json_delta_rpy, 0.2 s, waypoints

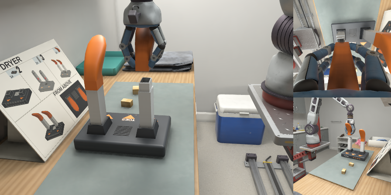R 707 133 273, 1 0 -100, 100 -7 1, 30, tips 18 -22 146, 18 23 146, -18 24 146, -18 -22 146. Base. Camera 594 791 473, 15 -89 -42, -99 -15 -4

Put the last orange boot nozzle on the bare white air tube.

{"arm": {"position": {"x": 0.0, "y": 8.9, "z": -2.7}, "rotation": {"roll": 0.1, "pitch": 0.3, "yaw": 1.5}, "grip": 0.12, "thumb": {"thumb_x": 0.0, "thumb_y": 21.4, "thumb_z": -9.4}, "index": {"index_x": 0.0, "index_y": -31.8, "index_z": -14.4}, "middle": {"middle_x": 0.0, "middle_y": -31.7, "middle_z": -14.4}, "ring": {"ring_x": 0.0, "ring_y": 31.5, "ring_z": -15.3}}}
